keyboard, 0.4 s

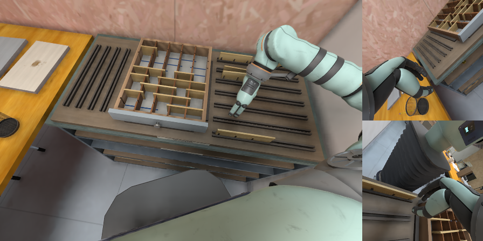R 198 441 263, -1 100 1, -60 0 -80, 25, tips 13 21 104, 18 58 105, 4 58 105. L -469 358 158, 0 100 0, -17 0 -99, 25, tips 13 -20 104, 18 -58 105, 3 -58 105. Base. Camera 586, 3 89 45, 100 -4 0

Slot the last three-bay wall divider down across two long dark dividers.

R> d18 f33 s41 q23
